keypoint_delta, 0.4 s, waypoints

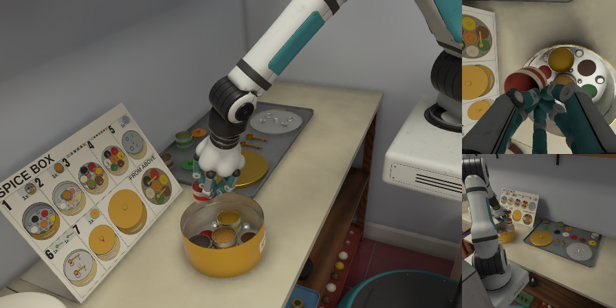R -87 550 739, -25 94 21, 22 27 -94, 3, tips 0 -8 147, 14 -2 146, 4 6 145, -7 12 145, -10 -2 147. Base. Camera 708, -5 53 85, 100 9 0

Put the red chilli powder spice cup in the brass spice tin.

R499501480501502495499500503t500510494i490501495m494492494r504492495l513503492 B500500500
